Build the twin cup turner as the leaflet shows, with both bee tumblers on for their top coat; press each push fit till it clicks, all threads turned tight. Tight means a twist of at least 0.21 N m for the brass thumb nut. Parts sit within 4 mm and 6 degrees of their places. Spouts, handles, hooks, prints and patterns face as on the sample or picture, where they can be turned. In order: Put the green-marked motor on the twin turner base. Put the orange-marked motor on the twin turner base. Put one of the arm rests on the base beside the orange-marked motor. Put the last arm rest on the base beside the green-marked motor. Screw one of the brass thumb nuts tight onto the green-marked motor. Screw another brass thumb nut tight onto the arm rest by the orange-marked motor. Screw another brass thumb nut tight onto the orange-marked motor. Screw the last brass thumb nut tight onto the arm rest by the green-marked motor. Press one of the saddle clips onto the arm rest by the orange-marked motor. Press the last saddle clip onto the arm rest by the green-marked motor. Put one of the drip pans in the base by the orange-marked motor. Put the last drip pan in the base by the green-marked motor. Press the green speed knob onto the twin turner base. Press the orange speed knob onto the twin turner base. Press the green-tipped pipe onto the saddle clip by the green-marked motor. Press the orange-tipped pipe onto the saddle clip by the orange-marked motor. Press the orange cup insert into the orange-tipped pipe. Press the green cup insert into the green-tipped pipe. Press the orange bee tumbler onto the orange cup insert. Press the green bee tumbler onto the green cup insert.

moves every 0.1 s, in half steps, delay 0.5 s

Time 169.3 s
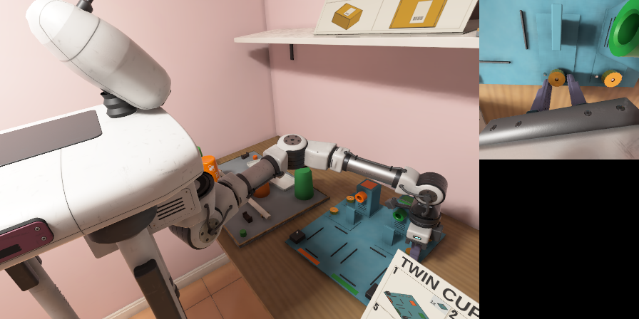C528 R602666389500600500564500576030e526595437

R530500478
R518500500
R494500522
R473500530
R471498520
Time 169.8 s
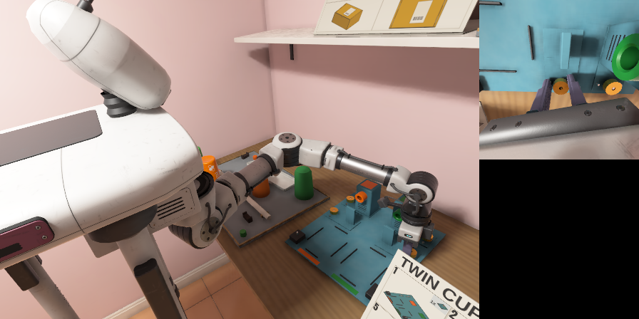C528 R599666390500600500564500577030e523594441

R482498500
R505500480
R527500470e527500470
R530500478e525500472
R518500500
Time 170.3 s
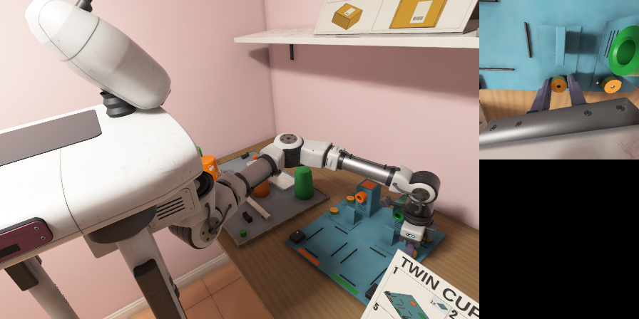C528 R598666392500600499564500577030e523594440

R495500520
R475502531
R471500520
R480500501
R505500480
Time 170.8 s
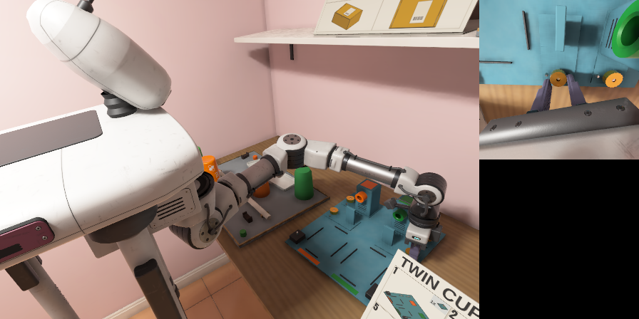C528 R602666388500600500564500577030e526594437

R527500470e527498470
R530500478
R518500500
R495500520
R475500531
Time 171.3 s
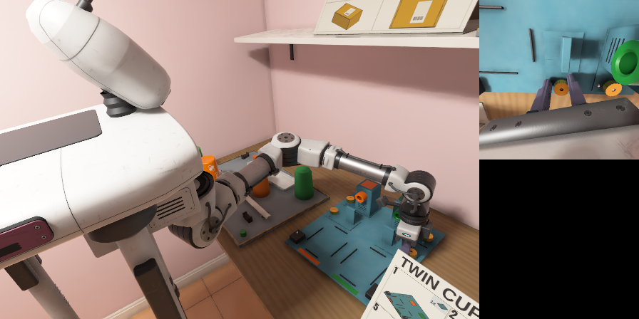C528 R597666392500600500564500577030e522594441

R471500520
R480500501
R505500480
R527500470e527498470
R530500478
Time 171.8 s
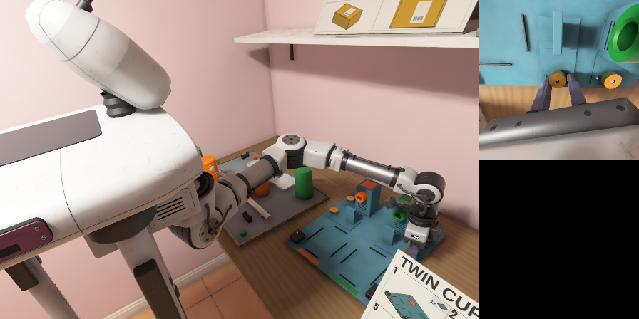C528 R600666390500600499564501576030e525594438

R518500500
R494500522
R475500531
R471500520
R482500500
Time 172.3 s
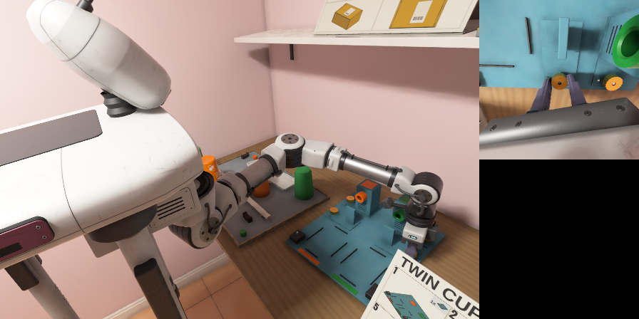C528 R601666389500600500564500577030e524594439

R505500480
R527500470e527498470
R529500480
R518500500
R495500520
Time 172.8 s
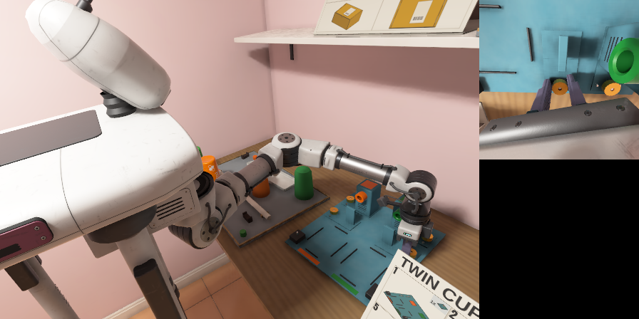C528 R597666392500600500564500577030e522594441

R476500530
R471500520
R480500501
R505500480
R527500470e527498470
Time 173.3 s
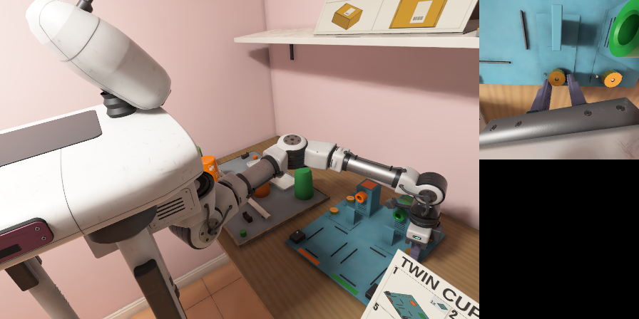C528 R602666389500600499564501576030e526594437

R529500480
R518500500
R495500520
R476500530
R473500521
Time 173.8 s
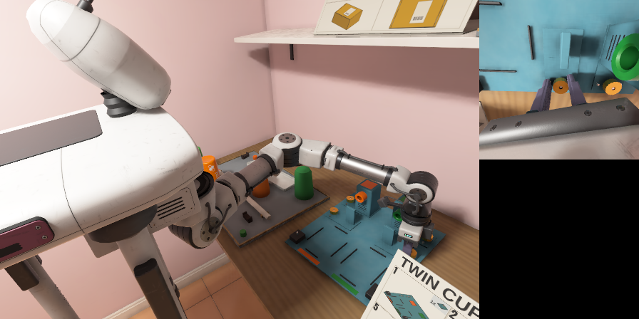C528 R599666390500600500564500577030e523594441

R480500501
R505500480
R527500470e527498470
R529500480
R518500500
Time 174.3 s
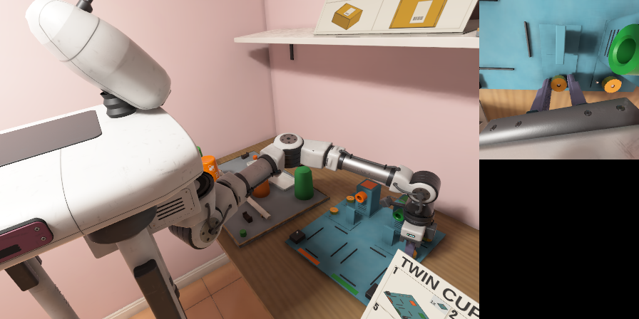C528 R599666391500600499564501577030e523594440

R495500520
R476500530
R472500523
R480500501
R505500480e512494487
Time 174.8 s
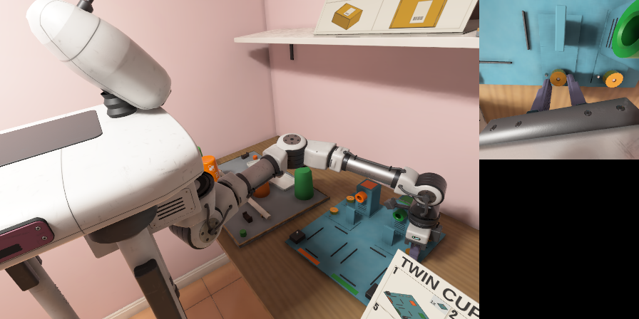C528 R602666389500600500564500577030e525594437

R525500469
R522500472
hold
hold
hold
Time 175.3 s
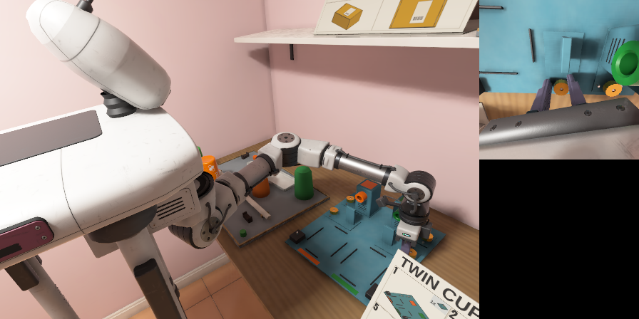C528 R597666392500600500564500577030e522594441

R504498501
R508498509
R493500523
R473502530
R471500520
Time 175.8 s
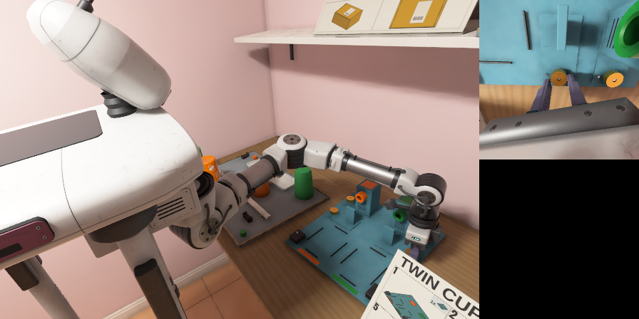C528 R601666388500600500564499577030e526594437

R483500498e491488508
R507500477
R527500470
R529500480
R517500502
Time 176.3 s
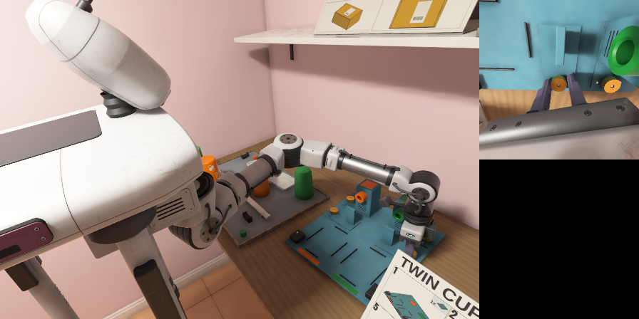C528 R599666392500600499564501577030e523595440

R494500522
R473500530
R471500520
R482500500
R506500478e512496487
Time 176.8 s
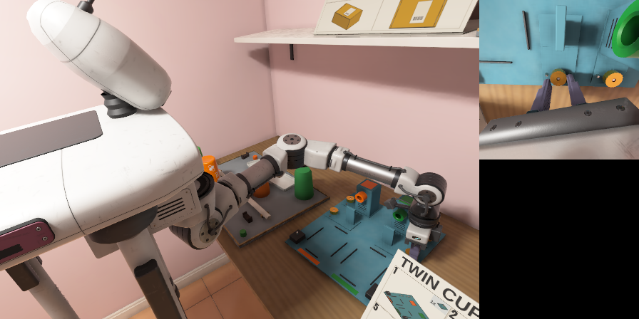C528 R602666388500600500564500577030e526594437

R527500470e527498470
R527500481e523500475
R518502500
R502500515
R490500518500498500500
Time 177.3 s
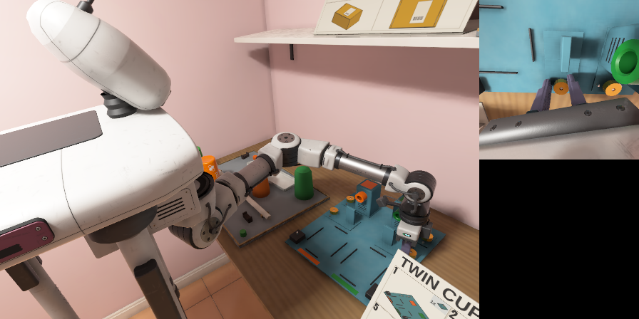C528 R598666392500600500564500577030e522594441

R488500513500492500500
R490500505500486500500
hold
R497500500501496499500
hold
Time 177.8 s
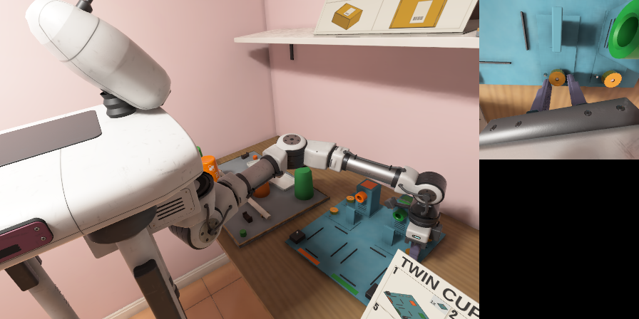C528 R601666389500600499564501577030e525594437

R500500500500500500470
hold
hold
hold
hold
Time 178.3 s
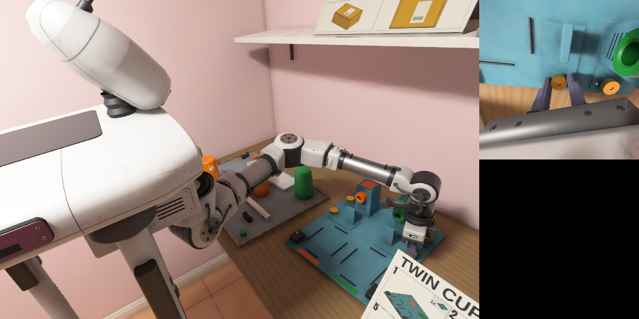C528 R600666390500600499559500581030e524594439

hold
R500500500500504500500
R500500500500512500500
R500500500500518500500
R500500500500520500500
R500500500500518500500
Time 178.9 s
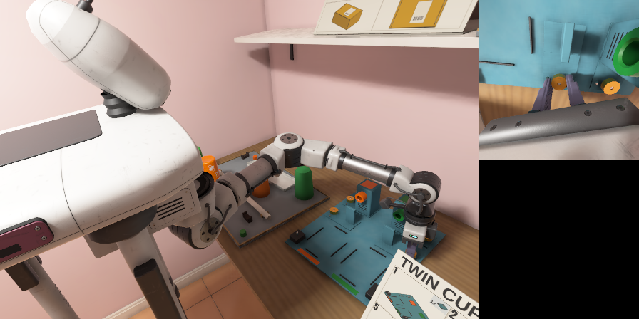C528 R600666390500600499559500581027e524594439

R500500500500516500500
R500500500500510500500
R500500500500506500500
hold
hold
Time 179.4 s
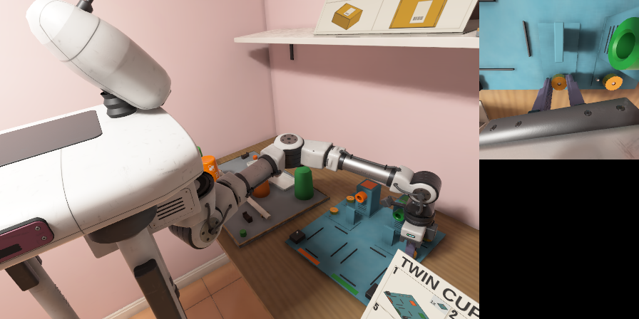C528 R600666390500600499568500573027e524595439

R500500500500508500500e503492497
R500500500500514500500
hold
R500500500500506500500
hold
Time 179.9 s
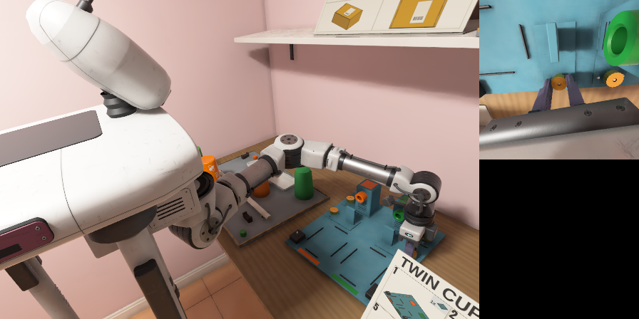C528 R600666390500600499572500569026e524595439

hold
R500500500500508500500
R500500500500514500500
R500500500500512500500
hold
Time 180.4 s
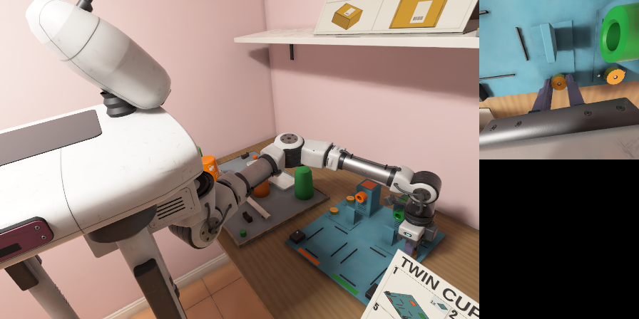C528 R600666390500600499576500565026e524594439

hold
R500500500500502500511
hold
hold
hold
